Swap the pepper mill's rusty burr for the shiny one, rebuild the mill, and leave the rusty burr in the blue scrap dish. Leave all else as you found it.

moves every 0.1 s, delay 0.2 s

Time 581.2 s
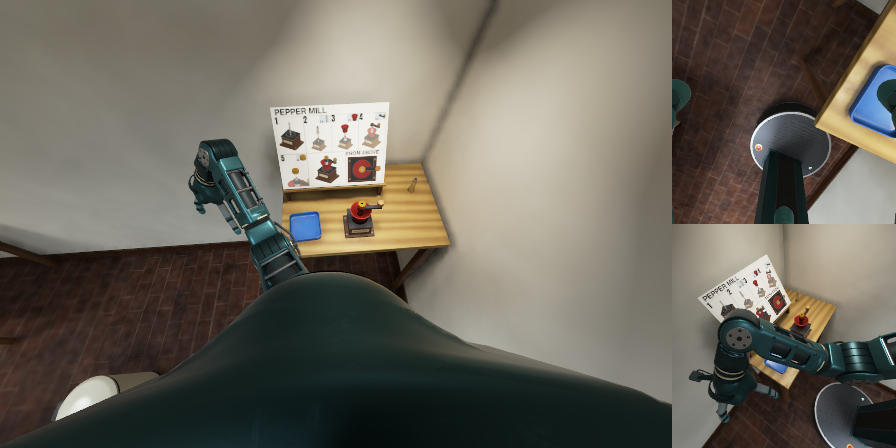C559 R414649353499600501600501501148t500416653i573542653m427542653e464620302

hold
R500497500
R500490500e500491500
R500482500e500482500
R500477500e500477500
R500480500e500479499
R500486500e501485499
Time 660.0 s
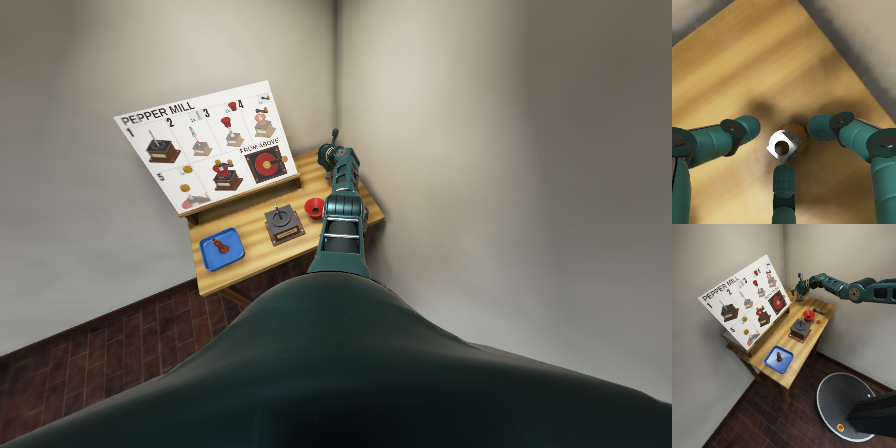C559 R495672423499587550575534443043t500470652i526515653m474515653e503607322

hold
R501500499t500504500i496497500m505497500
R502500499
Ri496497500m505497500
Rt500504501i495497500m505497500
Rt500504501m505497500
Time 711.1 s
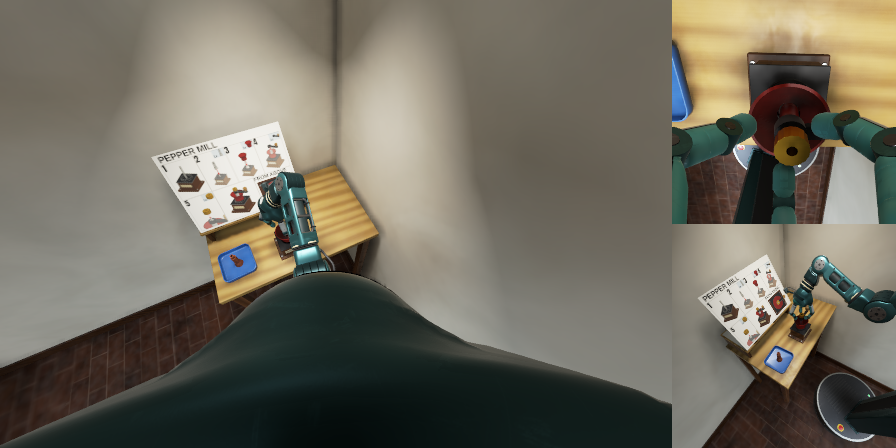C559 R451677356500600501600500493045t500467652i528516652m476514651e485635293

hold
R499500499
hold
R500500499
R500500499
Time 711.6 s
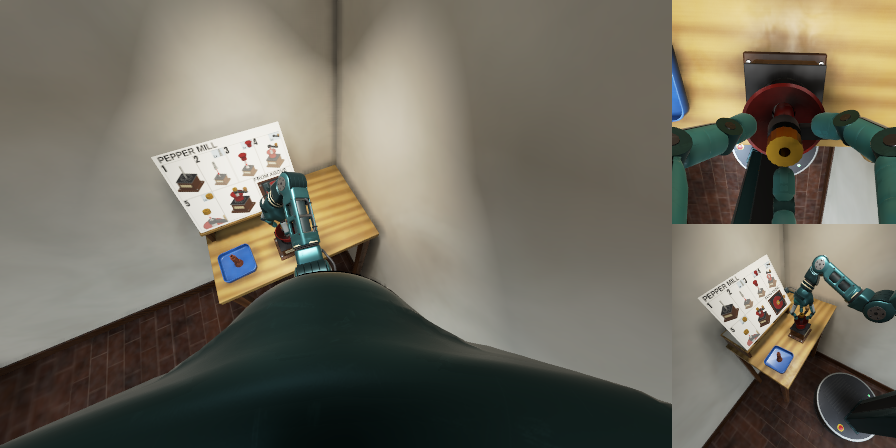C559 R452677356500600500600500494049t500467652i528516652m471517652e486635292

hold
hold
R506498507
R510497515
R504498519
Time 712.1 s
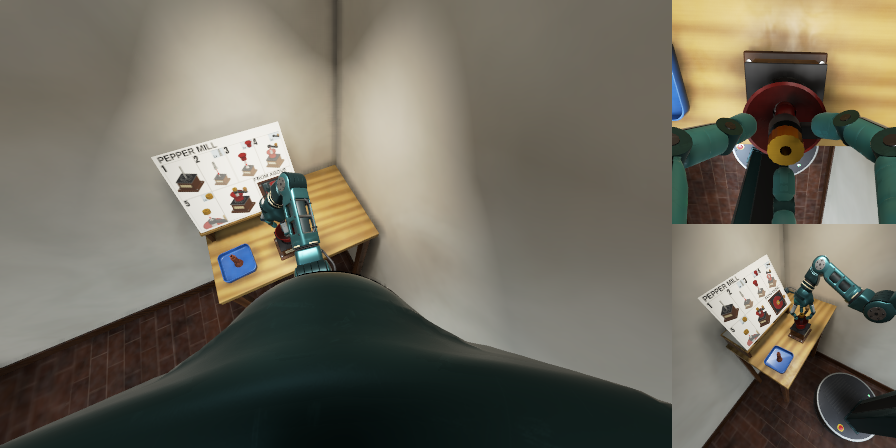C559 R452677355500600500600500494049t500467652i528516652m471517652e486635292

R494499518
R489500508
R489500498
R488500493m505497499
R486499494
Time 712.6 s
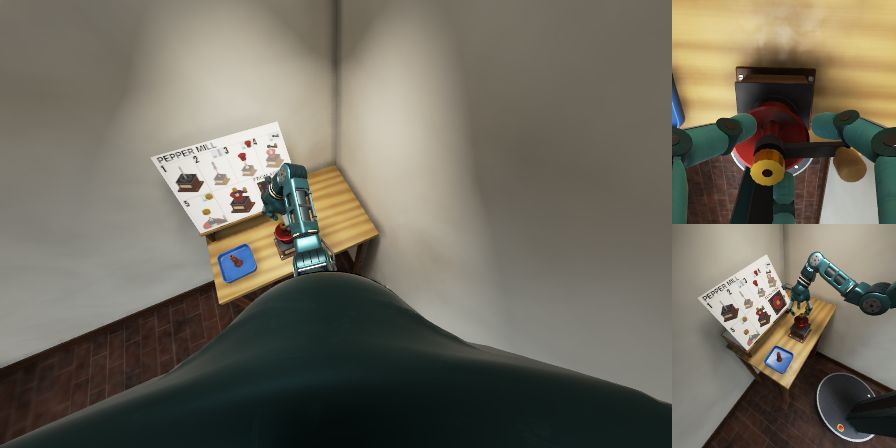C559 R451677362500600500600500494053t500467652i528516652m467519653e485631298

R484499497m508495498
R484500501m509495498
R486500504m510494498
R491500503m511494498
R501499492m510494498
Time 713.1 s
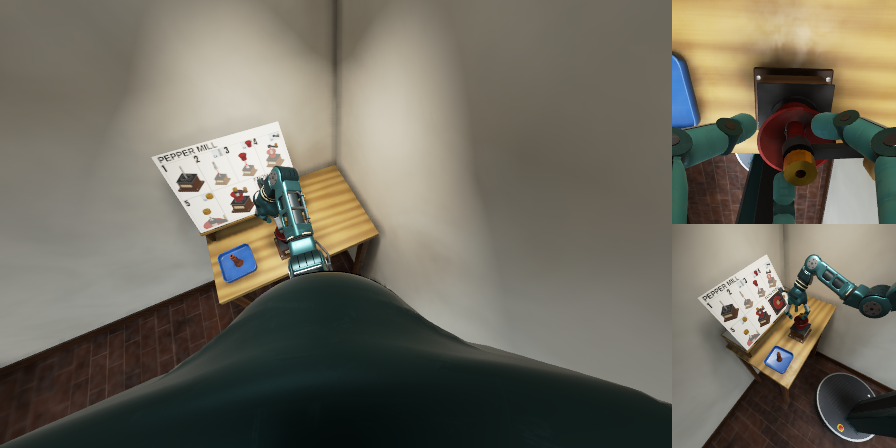C559 R445677360500600500600500494052t500467652i528516652m468519653e482631298

R512500482
R526500491m499500500
R532500508m495503501
R519500519
R500501519m496502501
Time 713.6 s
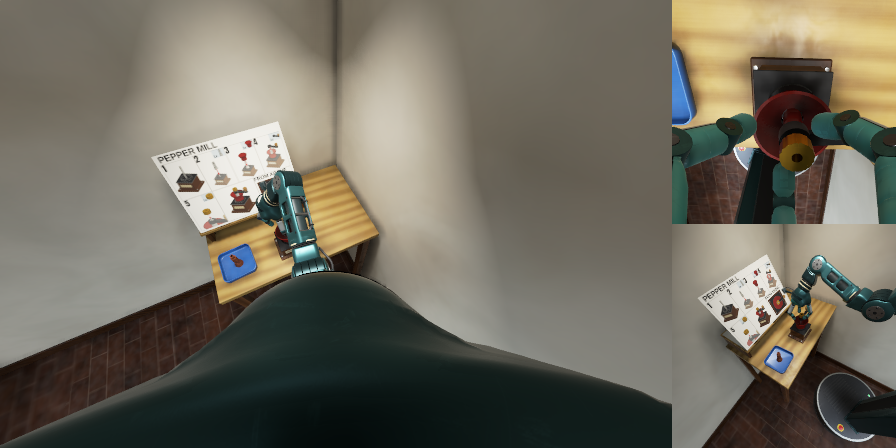C559 R451677357500600501600500493046t500467652i528516652m476514651e485634294

R489500509
R487500498
R486500492
R485500492m506497498
R484500496m508495498
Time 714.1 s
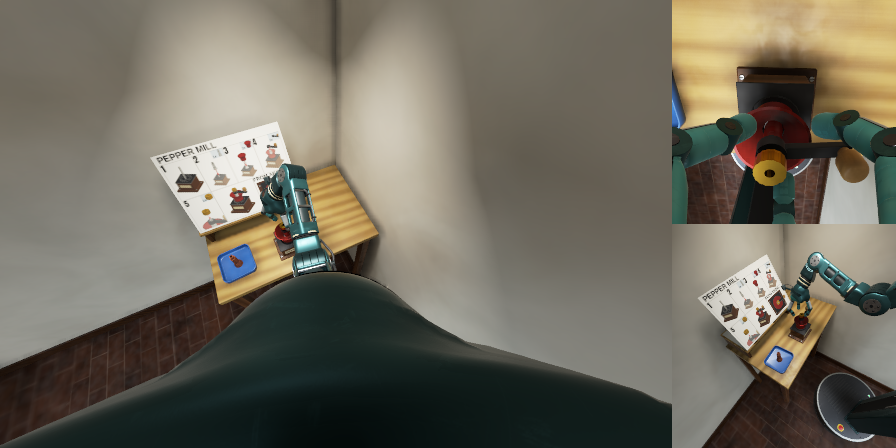C559 R451677361500600500600500494053t500467652i528516652m466520654e484631298

R484500501m509495498
R486500504m510494498
R490499503
R500499492m510494497
R512500482
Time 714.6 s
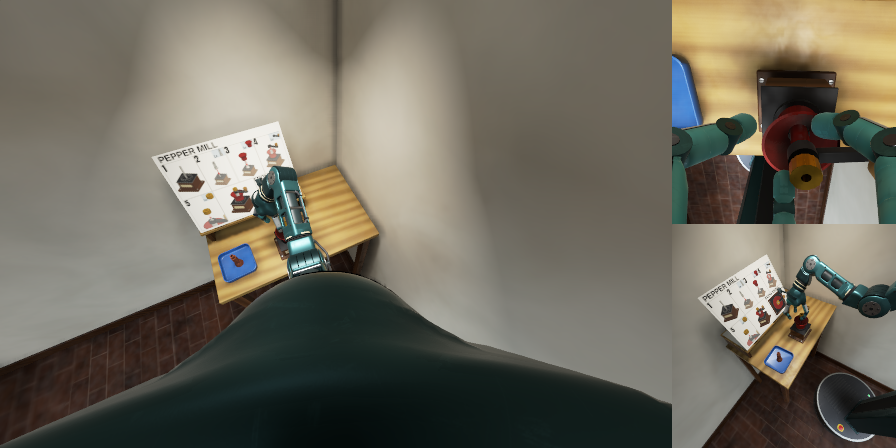C559 R444677360500600500600500494051t500467652i528516652m469518653e482631297

R526501490m499500500
R533500508m495503501
R519500519m495503502
R499500519m496502501
R488500509
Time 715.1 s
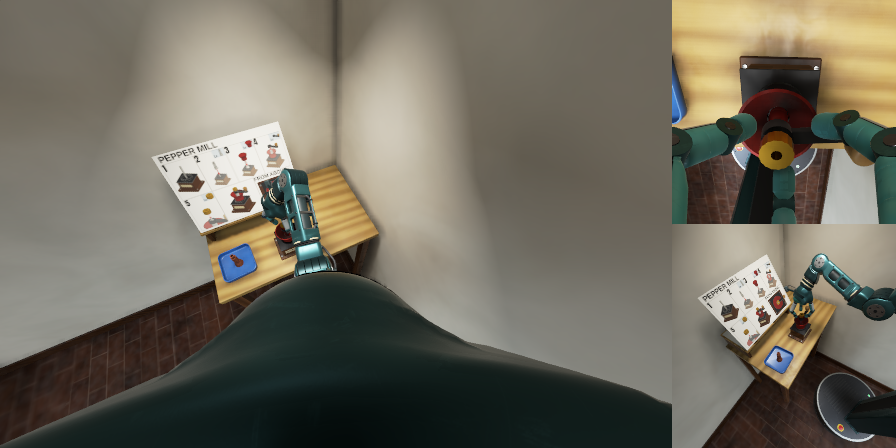C559 R454677359500600501600500493047t500467652i528516652m474515651e486634295

R488500498
R487500492
R485500493m506496499
R484500497m508495499
R484500501m509495498
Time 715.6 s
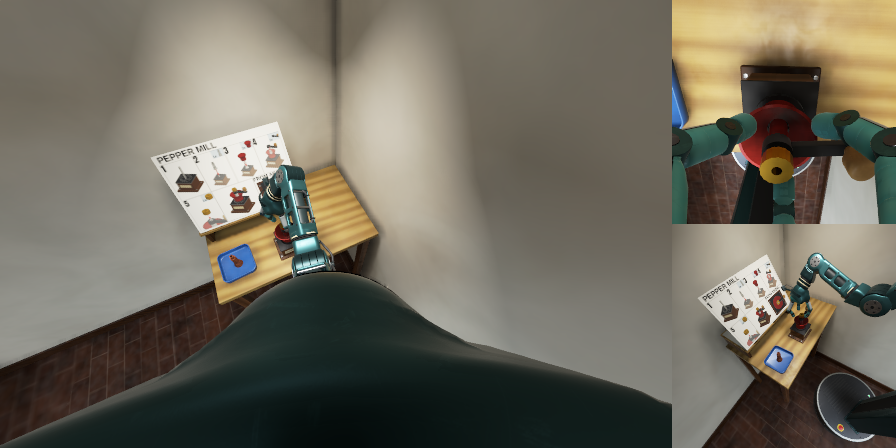C559 R449677361500600500600500494054t500467652i528516652m465520653e484631298

R486500503m510494498
R490500503m511494497
R500499492m510494497
R511500481
R520502483m498501501
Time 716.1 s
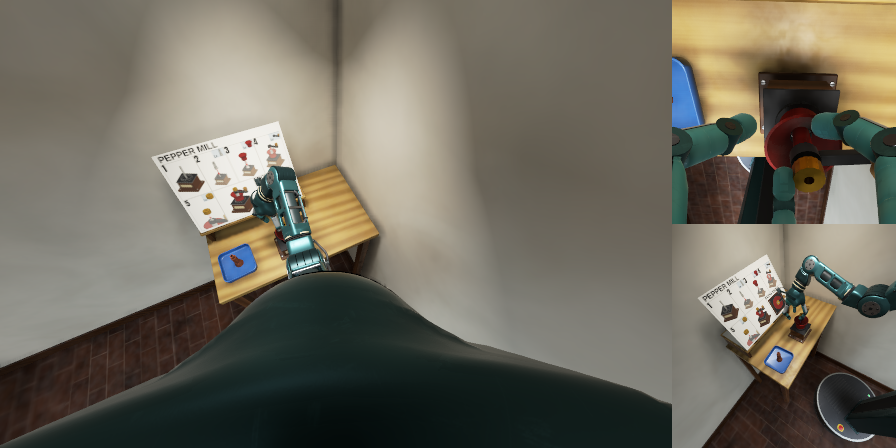C559 R444677359500600500600500494046t500467652i528516652m475514651e482631296

R523502494m495503502
R516502500
hold
Rm498501500
hold
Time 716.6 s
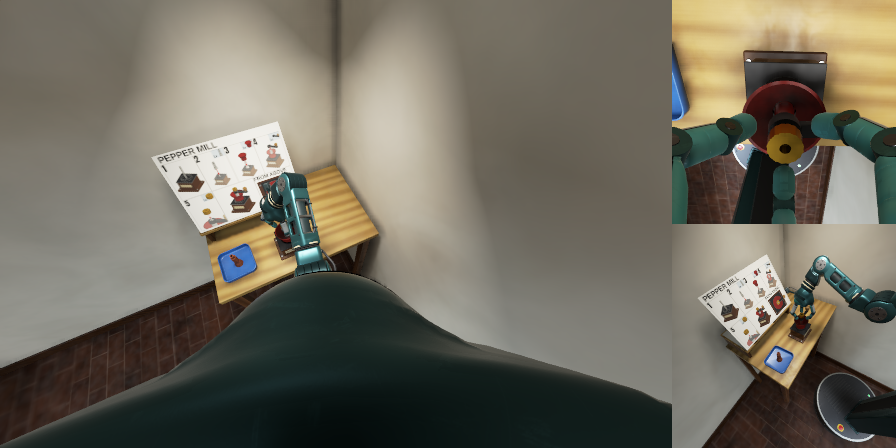C559 R452678355500600500600500493048t500467652i528516652m473516652e486635292

hold
hold
R506498507
R510497515
R504497520
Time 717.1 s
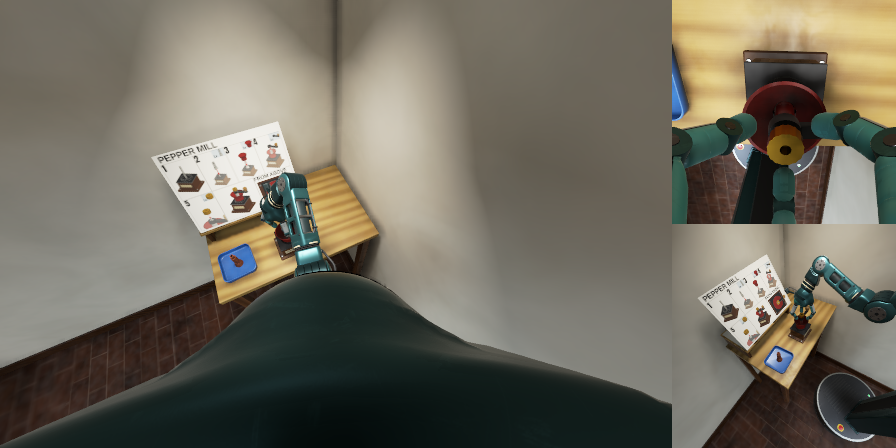C559 R452677356500600500600500494049t500467652i528516652m471517652e486635293

R494499518
R489500508
R489500497
R487499493m504498500
R485500493
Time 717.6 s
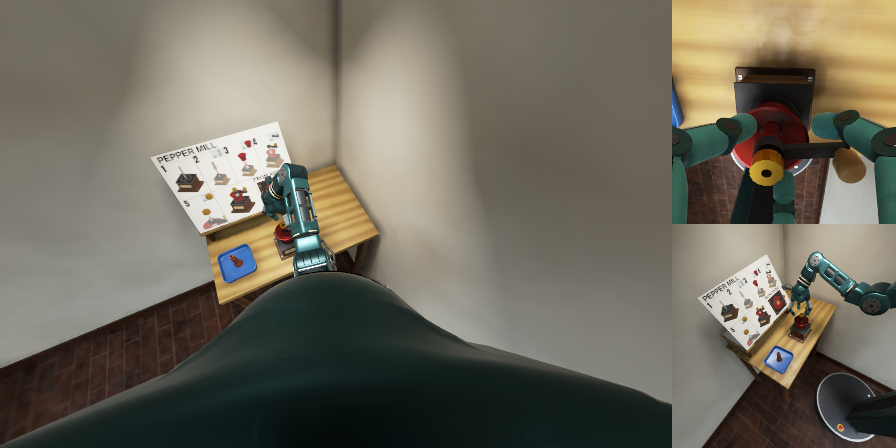C559 R451677362500600500600500494052t500467652i528516652m467519653e484631298

R484500497m507496499
R484500500m509495498
R486500503m510494497
R491500503m511494497
R501499492m509495498
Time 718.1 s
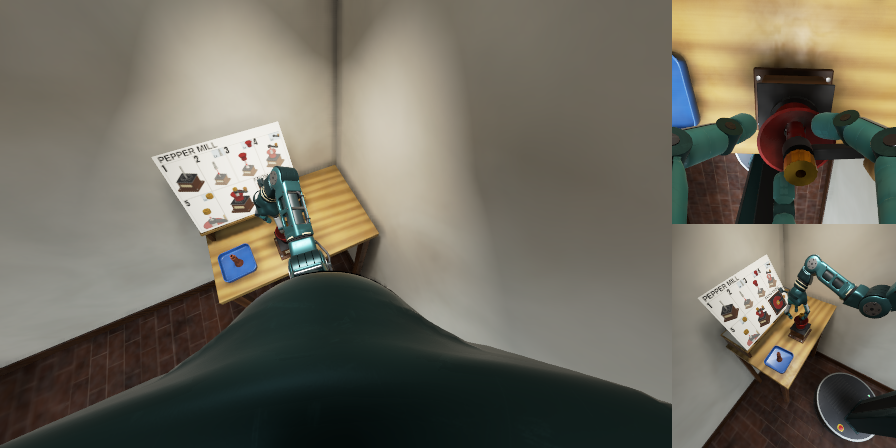C559 R445677360500600500600500494051t500467652i528516652m469518653e482631297

R512499482
R526500490m499500500
R532500508m495503501
R519501519
R500501520m496502501
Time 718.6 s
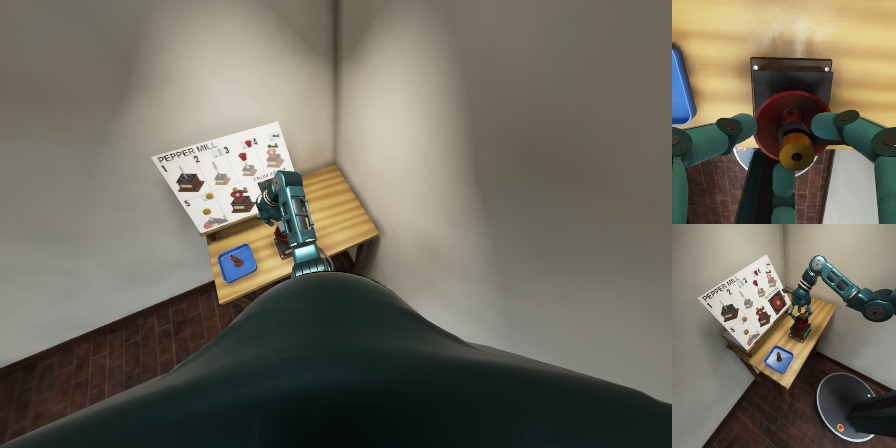C559 R451677357500600501600500493046t500467652i528516652m476514651e485634294

R489501509
R487500497
R487499491
R484499492m505497499
R483500496m507496499
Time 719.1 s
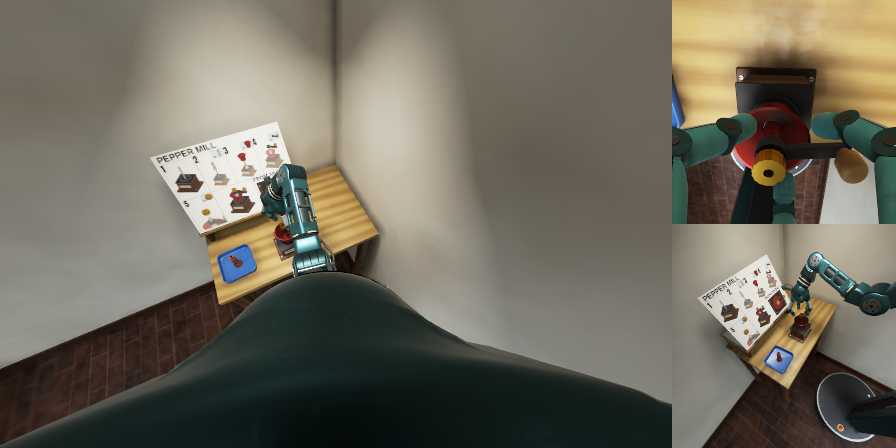C559 R450677361500600500600500494053t500467652i528516652m466520653e484631297

R484500501m508495498
R487500504m509495498
R491500503m510494498
R500500492
R511500482m507496498
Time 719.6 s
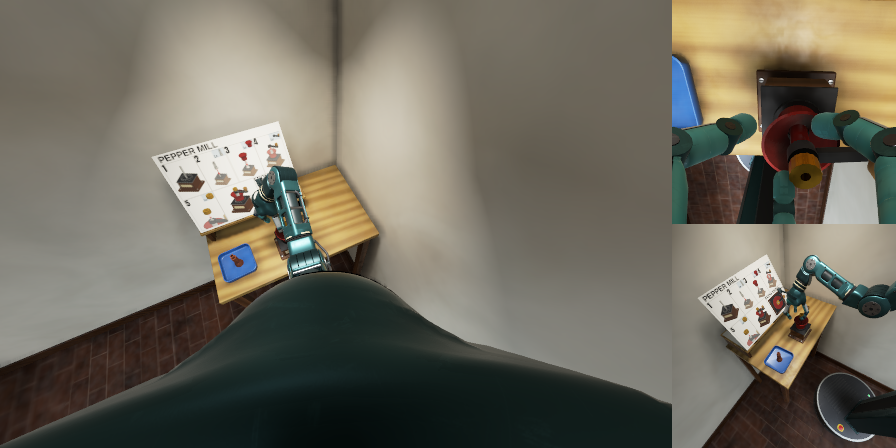C559 R444677360500600500600500494051t500467652i528516652m468518653e482631297

R526500491m503498499
R533500508m497501500
R519500519m495503501
R499501519
R488500509m497502501
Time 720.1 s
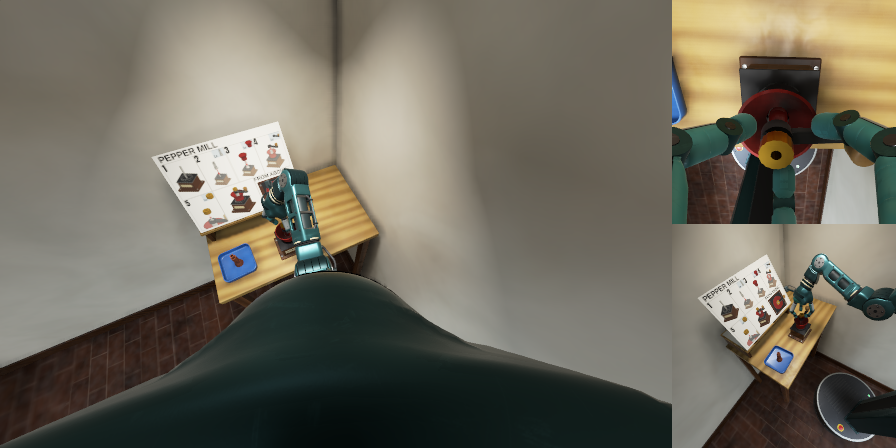C559 R454677359500600501600500493046t500467652i528516652m475514651e486634295

R488500498
R487499492
R485500492m506497499
R484500496m507496499
R484500501m509495498
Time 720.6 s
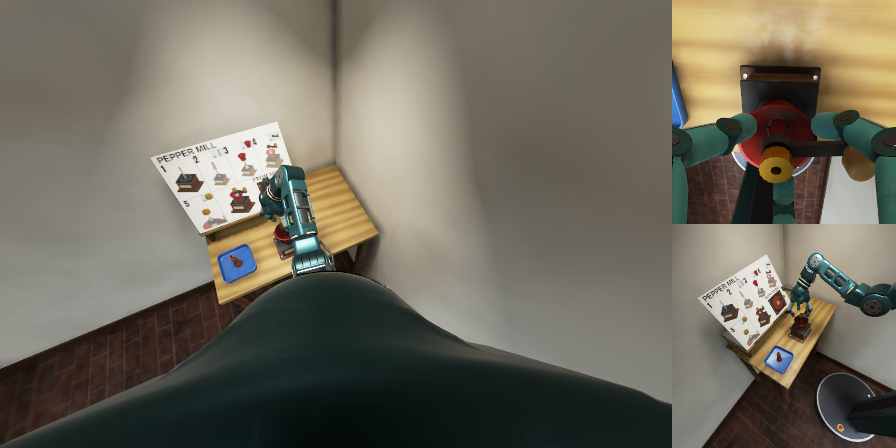C559 R449677360500600500600500494054t500467652i528516652m465520653e483632297

R486500504m510494498
R490500503m510494498
R500499492m510494498
R511500481m507496498
R520502483m501500499
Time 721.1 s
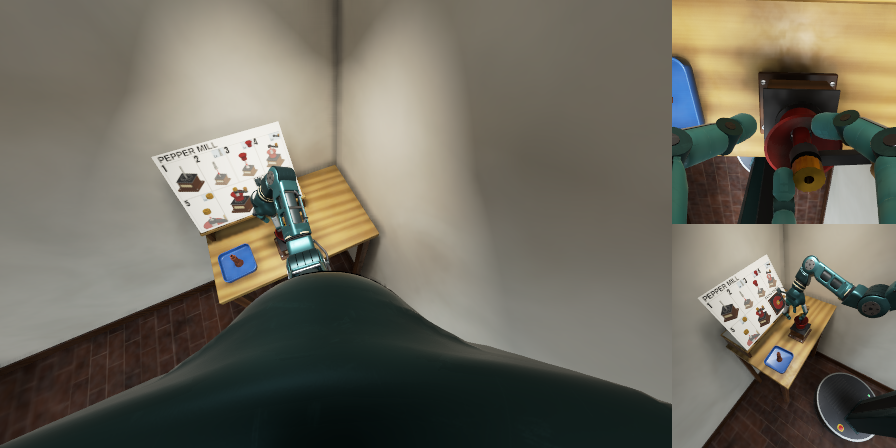C559 R444677359500600500600500494047t500467652i528516652m474515652e482631296

R523503494m496502501
R516502501m495503501
Rm496503501
hold
hold
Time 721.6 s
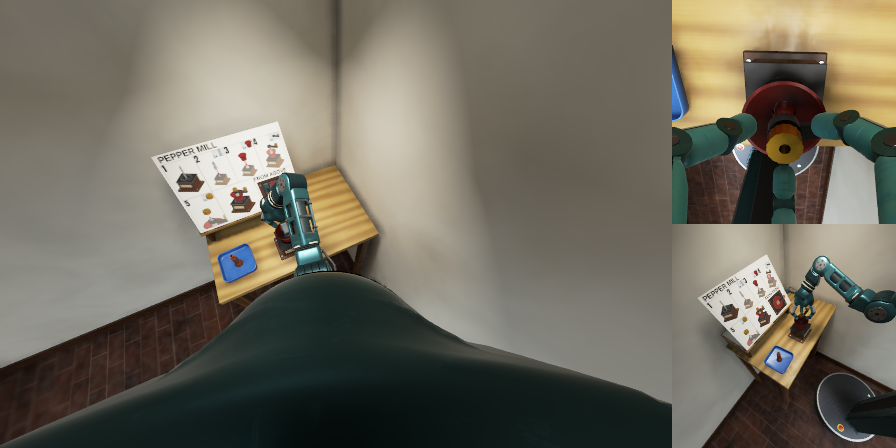C559 R452678356500600500600500493048t500467652i528516652m473515652e486635292

R499500499
hold
R503499503
R509497511
R508497517
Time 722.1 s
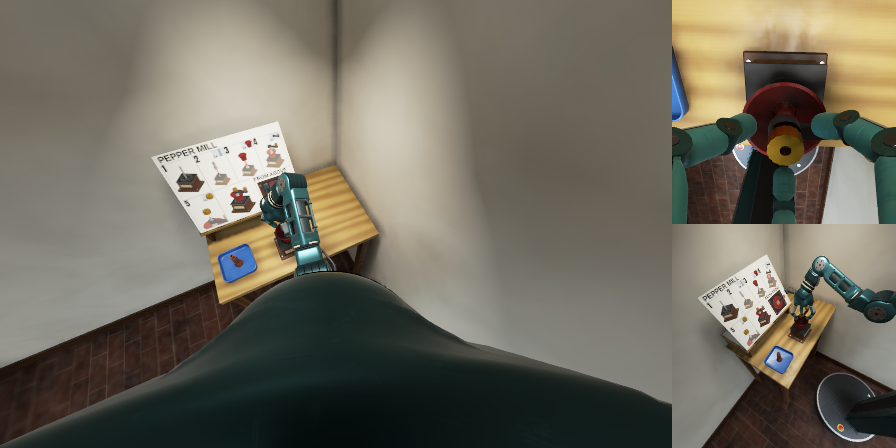C559 R452678355500600500600500494049t500467652i528516652m472516652e486635292

R498498519
R490500513
R489499503
R489499495
R486500493m505497499
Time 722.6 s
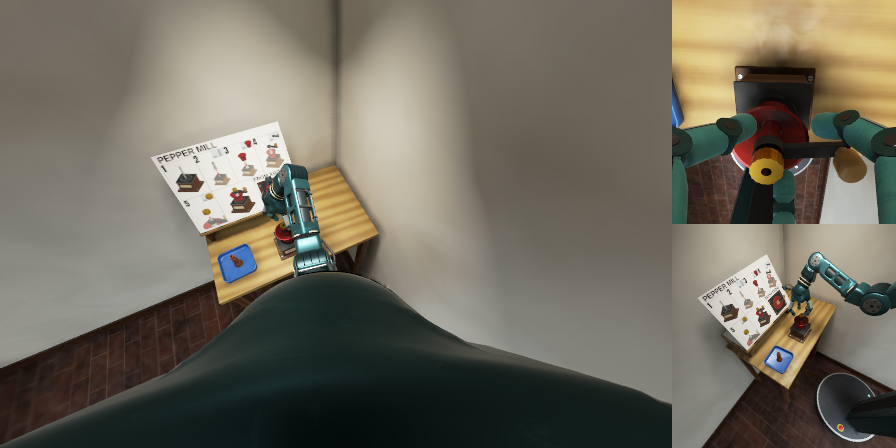C559 R452677362500600500600500494052t500467652i528516652m468519653e485631298

R484500495m506496499
R484500498m508495498
R485500502m510494498
R488500504m511494498
R495500498m510494498
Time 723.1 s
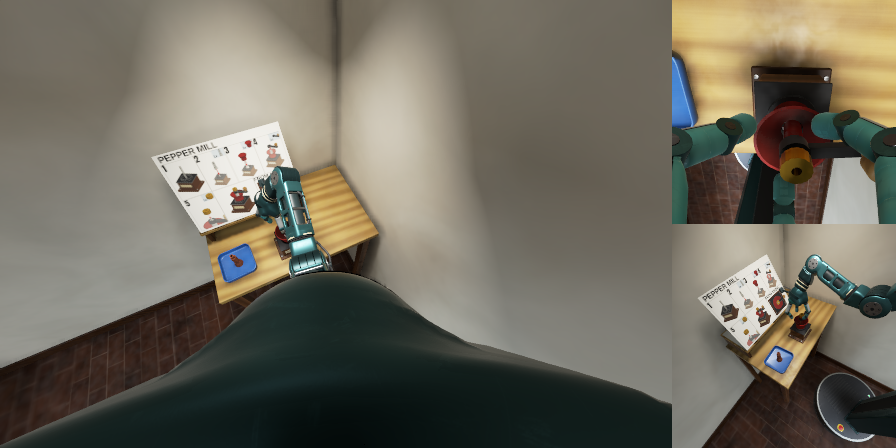C559 R446677360500600500600500494053t500467652i528516652m466520653e483631297

R506500486m508496498
R519500485m501499500
R532500499m496502501
R527500514m495503501
R509500521
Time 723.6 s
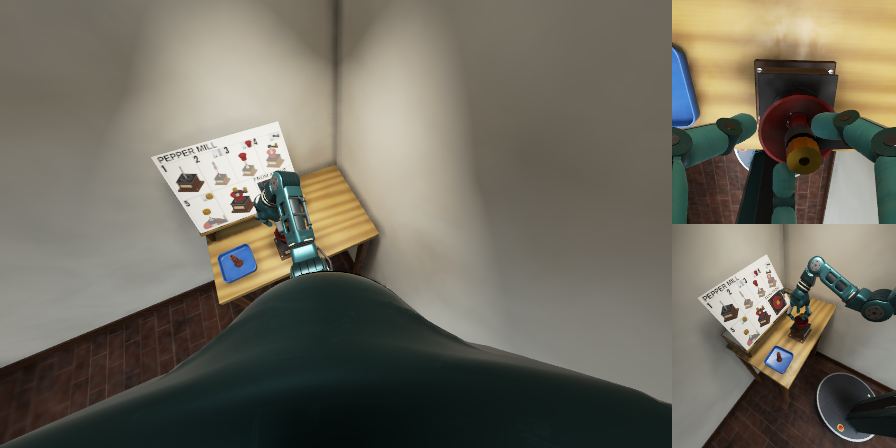C559 R451677357500600501600500494046t500467652i528516652m475514652e485634294

R493500515
R487500503
R487500494
R486500491
R484499494m506496499
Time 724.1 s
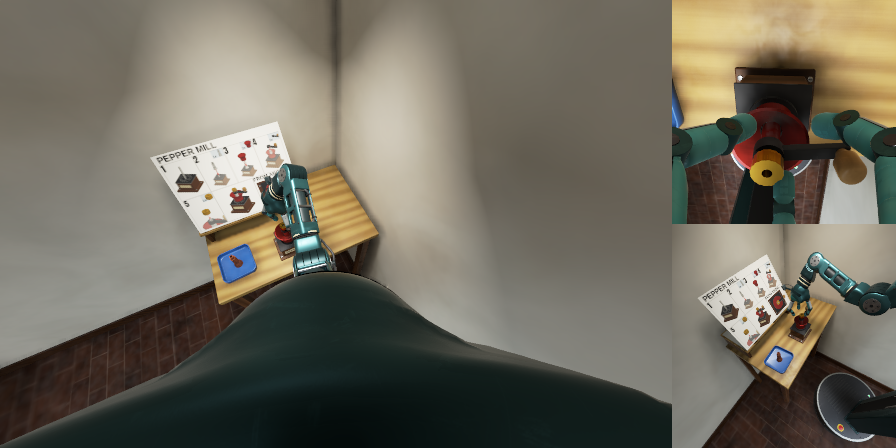C559 R451677362500600500600500494052t500467652i528516652m467519653e485631297

R483500499m508496499
R485500503m509495498
R488500504m510494498
R495499498m510494497
R505499486
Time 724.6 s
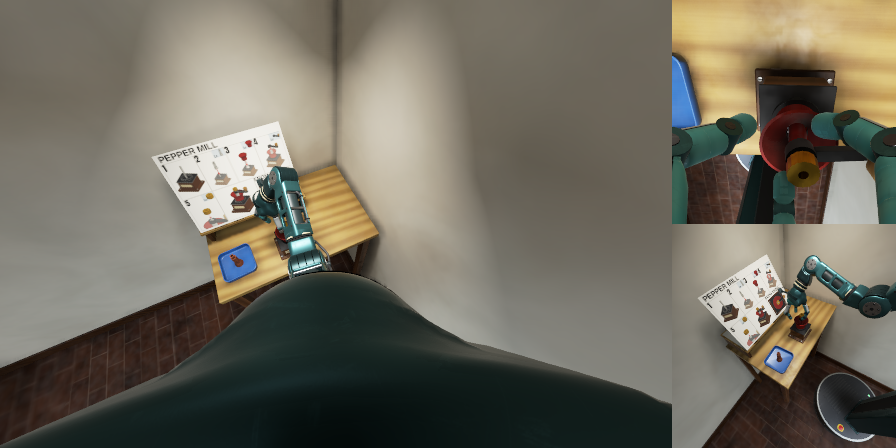C559 R445677360500600500600500494052t500467652i528516652m467519653e483631297

R515501480m503499499
R523503488m497502501
R520503498500490500500m496503501
R511502502499473500500m496502501
R503501502499460500500
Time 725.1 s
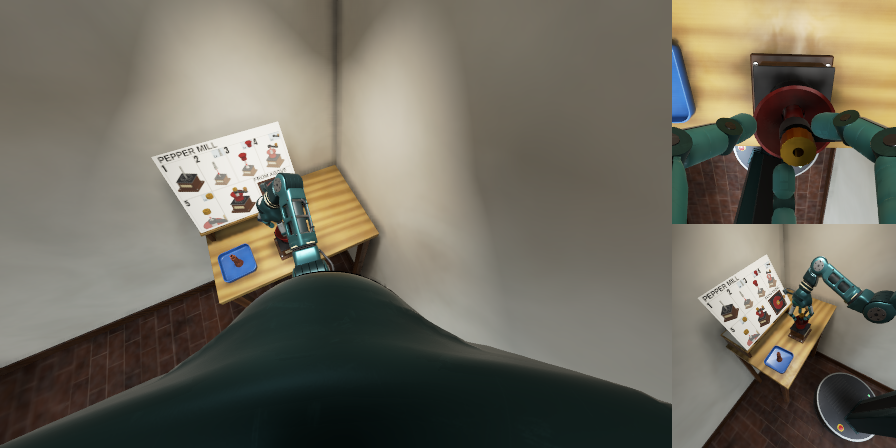C559 R451678355500600501600500498047t500467652i528516652m474515652e486635293

R499500501500455500500
R498500500500464500500
R498499499500481500500
hold
hold
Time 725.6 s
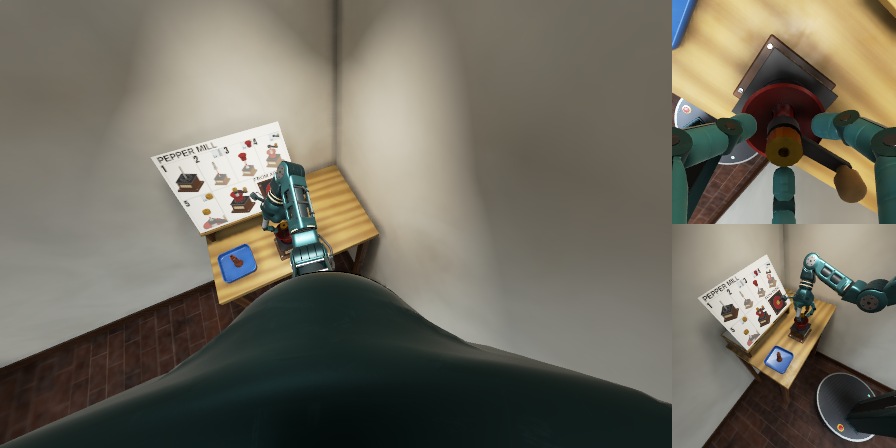C559 R452678355500600500583500556048t500467652i528516652m472516652e484628301

hold
hold
R500500501
R500500502
hold
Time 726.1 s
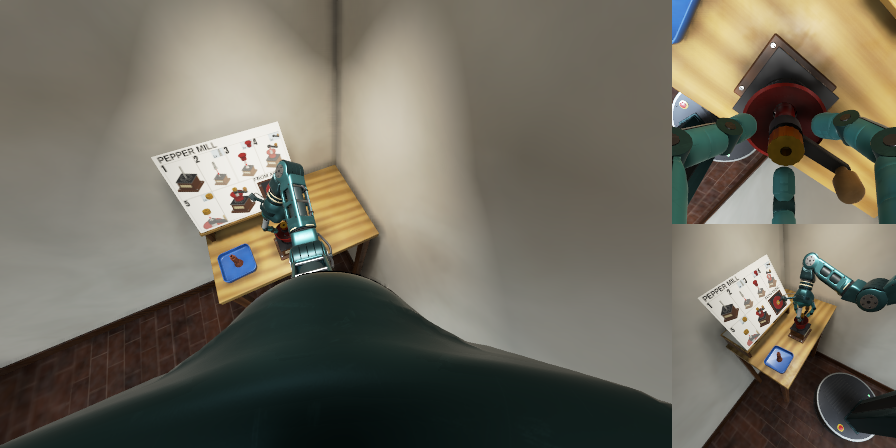C559 R451678355500600500583500556048t500467652i528516652m472516652e483628301

hold
hold
Rt500504500i496498500m503498500
hold
Ri496498500
Rt500504500i496498500m503498500
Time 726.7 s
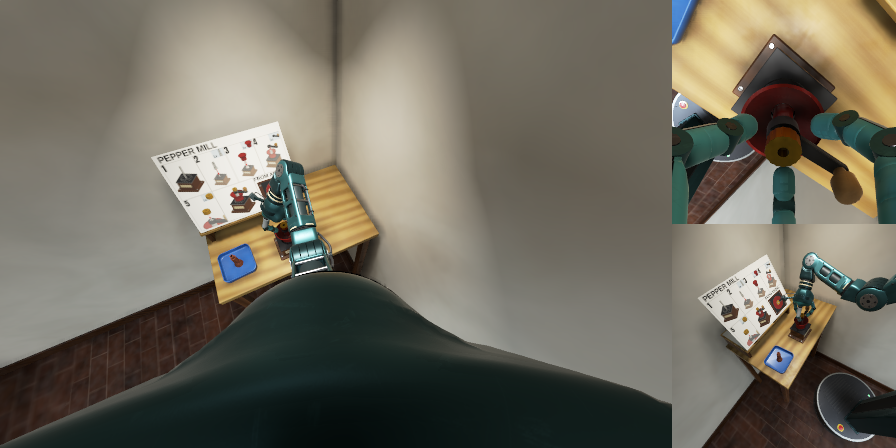C559 R451678356500600500583500556045t500469652i527516652m473516652e483628302

Ri496498500m503498500
Rt500504500i496498500
Rt500504500i496498500m503498500
Rt500504500i496498500m503498500
Rt500504500i496498500
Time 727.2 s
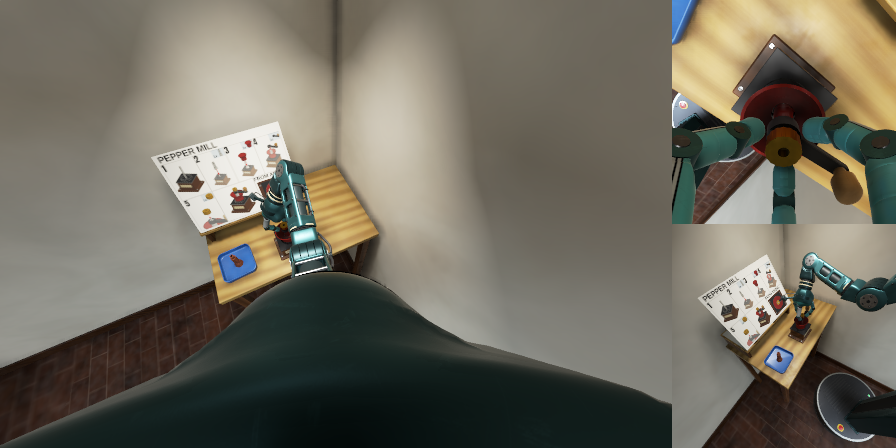C559 R451678356500600500583500556033t500475652i521512652m478513652e483628302

Rt500504501i496498500m503498501
Rt500504501i496498500m503498501
Rt500504500i496497500m504498500
Rt500500499i500500499m505497500
Rt500508496i490494495m510494495
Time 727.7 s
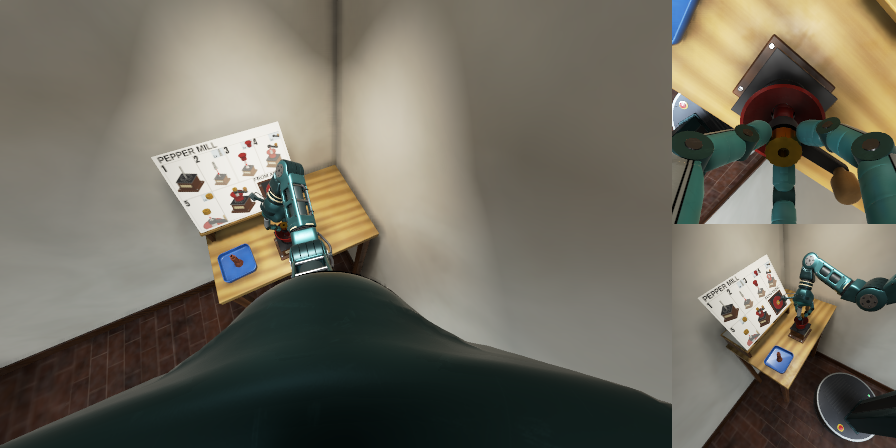C559 R451678356500600500583500556024t500480653i517510653m481511653e483628302

Rt500522488i474485482m526485483
Rt500527485i468481477m531482477
R500500500500502500500
R501500499500506500500
R501500499500517500500i470483478m531482477
R501500499500533500500
R501500499500544500500t500527484i467481474m534480473
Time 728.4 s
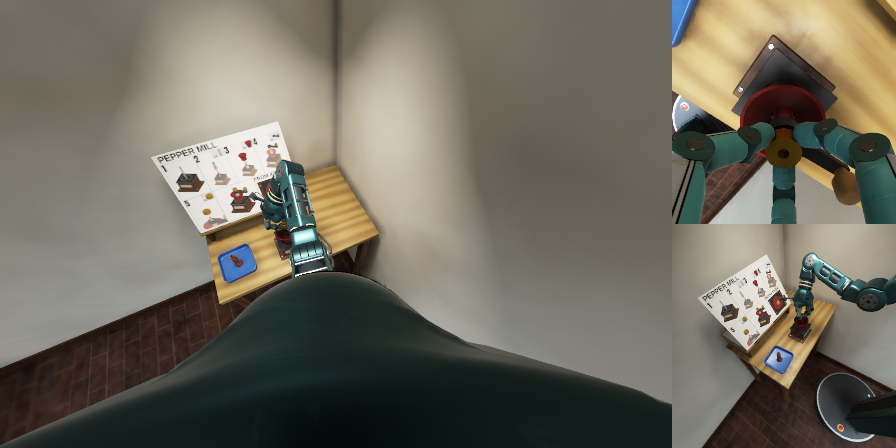C559 R452678356500600500585500553019t500483652i515509652m483510652e484628301

R501500499500548500500t500530480i464479469m537478468
R501500499500548500500t500533477i461477464m540477463
R500500499500548500500
R500499499500549500500i462478465m540477464
R498499500501550500500i462478466m538478467
